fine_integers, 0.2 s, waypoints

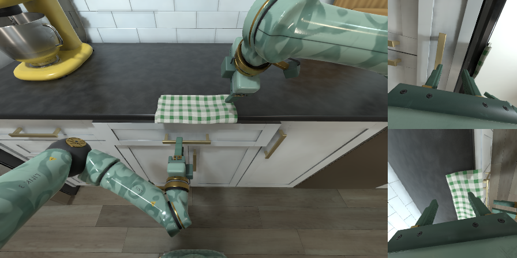R 551 -99 267, 56 9 -83, -83 0 -56, 72. L 472 48 82, 100 0 -2, 2 1 100, 46. Base. Head 0 50. Camera 193 0 505, 64 0 -77, 0 -100 0
55139,-9929,26700,-18817,18245,-4893,7227,47217,4751,8179,12195,12256,11960,4646,0,0,0,-1,8733

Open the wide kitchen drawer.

55051,-9835,26793,-18815,18241,-4892,7227,47217,4751,6179,12169,12185,11977,4646,9,4,1,-1,8652
